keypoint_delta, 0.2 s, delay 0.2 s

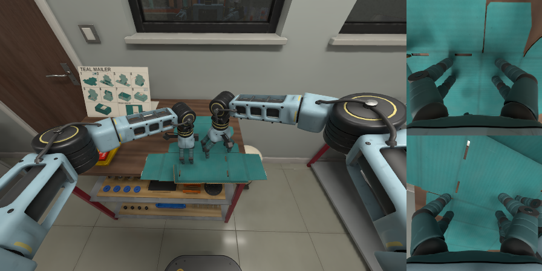R 57 482 385, -2 100 -2, -94 -2 -35, 80, tips 19 -48 131, 19 49 131, -19 49 131, -19 -49 131. L -68 527 397, 0 100 0, 1 0 100, 70, tips 19 43 129, 19 -44 129, -19 -44 129, -19 42 129. Base. Head 0 46. Camera 1292, 0 72 70, 100 0 0

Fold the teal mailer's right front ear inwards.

R535466464444500502555497473t500519499i500472498m500473498r500527498 L499508501499500494500499503t500501500i500501501m500502501r500502501 B500500500
